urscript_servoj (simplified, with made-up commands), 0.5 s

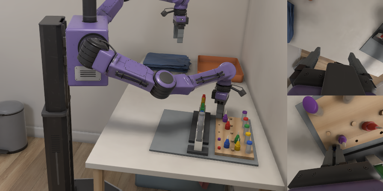R joints 65 14 123 52 17 115 20, 639 -151 837, 0 0 -100, -47 -88 0, 11. L joints 143 43 47 97 -22 -103 70, 501 241 1102, 0 0 -100, 0 -100 0, 94. Torso joints 734. Base. Camera 115 -1522 1506, 11 92 -38, 99 -11 4
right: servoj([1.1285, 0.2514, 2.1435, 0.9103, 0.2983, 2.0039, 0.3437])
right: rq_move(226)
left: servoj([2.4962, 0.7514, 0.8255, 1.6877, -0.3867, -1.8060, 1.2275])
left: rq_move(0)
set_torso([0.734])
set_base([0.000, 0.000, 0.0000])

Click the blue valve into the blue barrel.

right: servoj([1.1638, 0.3209, 2.1220, 1.0194, 0.3133, 2.0949, 0.3353])
right: rq_move(254)
left: servoj([2.4964, 0.7505, 0.8257, 1.6878, -0.3863, -1.8060, 1.2282])
set_base([0.000, 0.000, 0.0002])
